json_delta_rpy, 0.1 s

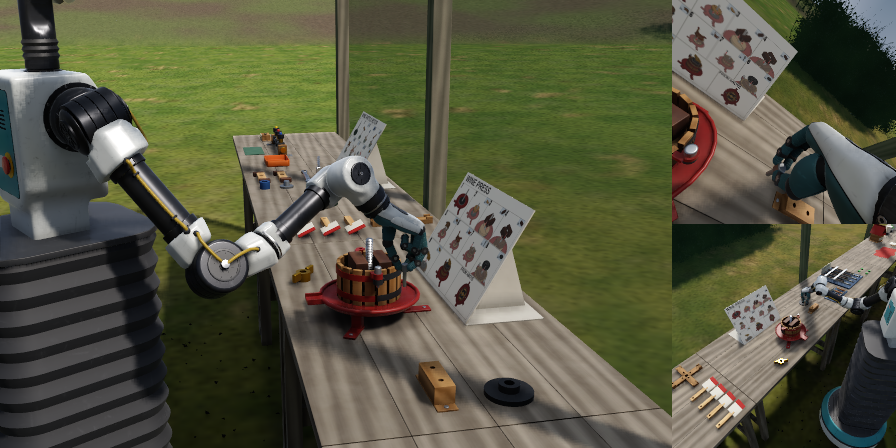R 519 -445 198, 4 -3 -100, 86 -50 5, 5, tips 16 34 124, 24 54 125, 6 56 125, -10 42 56, -22 41 51. Base. Camera -483 -1423 684, 62 74 -28, 76 -65 -1

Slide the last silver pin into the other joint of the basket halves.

{"arm": {"position": {"x": 8.9, "y": 20.5, "z": 9.5}, "rotation": {"roll": -0.2, "pitch": 0.0, "yaw": 4.4}, "grip": 0.00}}
